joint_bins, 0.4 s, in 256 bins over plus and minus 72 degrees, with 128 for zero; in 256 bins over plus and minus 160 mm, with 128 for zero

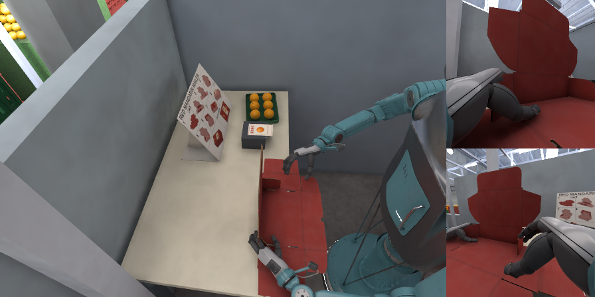R joints -2 47 -21 119 54 -14 29, 434 -154 72, 24 74 -62, 93 2 37, 69, tips 15 5 124, 21 89 125, 4 88 125. L joints 19 11 -8 71 110 -43 -56, 550 103 17, 23 -86 -45, -84 6 -54, 49, tips 32 -18 123, 21 -83 126, 4 -82 125. Torso joints 277. Base. Camera 543 503 952, 18 -65 -74, -98 -16 -10

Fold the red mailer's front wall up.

109 117 106 116 94 192 102 182 128 128 128 128 128 128 128 128 128 128 128 128 128 128 128 128 149 128 128 128 128 128 128 128 128 128 128 128 128 128
